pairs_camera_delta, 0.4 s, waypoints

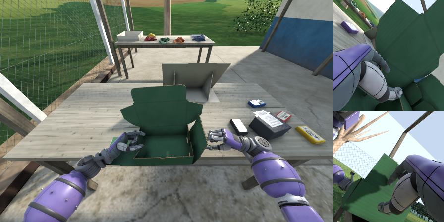R 162 137 466, -90 24 35, -42 -70 -58, 28, tips 15 17 125, 15 76 125, 6 44 74, -10 40 66. L -114 135 502, 100 2 3, 1 76 -65, 25, tips 24 -21 124, 17 -79 126, 6 -44 73, -10 -41 65. Base. Head 0 43. Camera 1291, 0 -73 -68

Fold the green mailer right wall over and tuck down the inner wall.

R: position x=-40 y=-5 z=+9 rotation rx=+0.5 ry=-7.5 rz=-1.0 grip=+1 thumb thumb_x=+0 thumb_y=+0 thumb_z=+0 index index_x=-1 index_y=+3 index_z=+0 middle middle_x=+0 middle_y=+0 middle_z=+1 ring ring_x=+0 ring_y=+0 ring_z=+0 | L: position x=-1 y=+5 z=+3 rotation rx=-0.4 ry=+0.1 rz=+0.3 grip=+8 thumb thumb_x=-9 thumb_y=+8 thumb_z=+1 index index_x=-2 index_y=+0 index_z=+0 middle middle_x=+0 middle_y=+0 middle_z=+0 ring ring_x=+0 ring_y=+0 ring_z=+0 | base forward=+0 left=+0 turn_left=+0.0
